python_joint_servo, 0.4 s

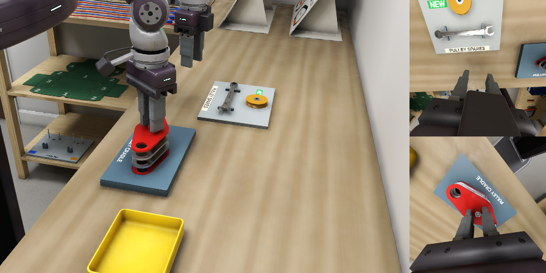R joints -27 38 30 91 0 20 -34, 403 -14 89, 0 0 -100, -87 49 0, 22. L joints 10 28 30 106 0 16 -18, 390 251 124, -1 0 -100, -14 -99 0, 40. Torso joints 862. Base. Camera 725 -704 517, -25 82 -52, 95 32 4
right.servo_j([-0.471, 0.667, 0.531, 1.595, 0.006, 0.351, -0.592])
right.gripper.move(0.022)
left.servo_j([0.183, 0.489, 0.526, 1.848, -0.005, 0.286, -0.322])
left.gripper.move(0.040)
torso.move(0.862)
base.move(0.000, 0.000, 0.000)

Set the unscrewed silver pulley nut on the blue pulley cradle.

right.servo_j([-0.475, 0.663, 0.535, 1.592, -0.009, 0.356, 0.405])
